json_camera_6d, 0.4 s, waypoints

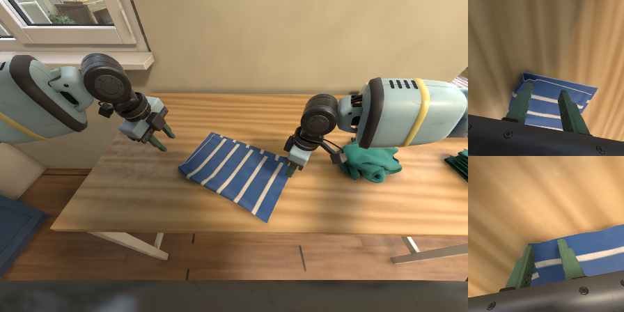R 188 41 507, 0 63 77, -55 65 -53, 36. L -206 -45 475, 17 49 85, 34 -84 42, 39. Base. Head 0 50. Camera 1247, 0 -64 -77
{"right": {"position": [0.188, 0.041, 0.507], "rotation": [0.837, 0.426, -0.343, -0.547, 0.647, -0.532], "gripper": 0.036}, "left": {"position": [-0.206, -0.045, 0.475], "rotation": [-0.926, -0.214, 0.310, 0.335, -0.845, 0.417], "gripper": 0.039}, "base": [0.000, 0.000, 0.000], "head": [0.000, 0.874]}

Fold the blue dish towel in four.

{"right": {"position": [0.189, 0.052, 0.520], "rotation": [0.837, 0.427, -0.342, -0.547, 0.647, -0.532], "gripper": 0.036}, "left": {"position": [-0.206, -0.045, 0.475], "rotation": [-0.926, -0.214, 0.310, 0.335, -0.845, 0.417], "gripper": 0.039}, "base": [0.000, 0.000, 0.000], "head": [0.000, 0.872]}
